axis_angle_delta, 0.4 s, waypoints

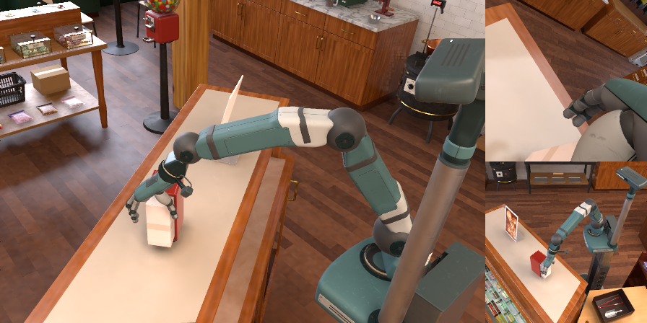R 507 432 1402, -1 -14 -99, 64 76 -11, 87, tips 16 -4 124, 21 97 125, 4 98 126. Camera -296 920 2242, 58 -57 -57, -66 -74 7

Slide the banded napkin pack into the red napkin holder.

position: 0.3 1.6 -2.2; rotation: -0.35 -0.31 0.88 10.5; gripper: 8.7; thumb: 0.0 0.0 0.0; index: 0.0 0.1 0.0; middle: 0.0 0.0 0.0
